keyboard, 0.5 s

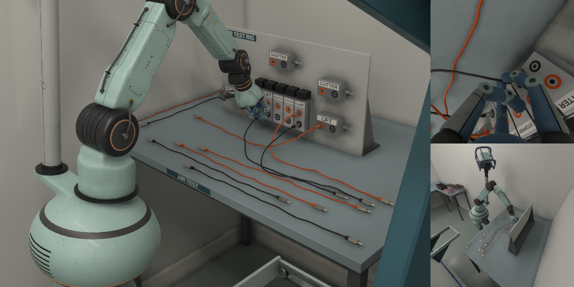R 118 714 1700, 32 90 30, 65 -44 62, 13, tips 0 28 100, 7 3 143, -8 3 143. Base. Camera 778, -2 43 90, 100 4 0

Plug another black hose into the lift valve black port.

> d11 r1 w12 x1 thumb 0 0 -1 index 1 0 1 middle 2 0 -2
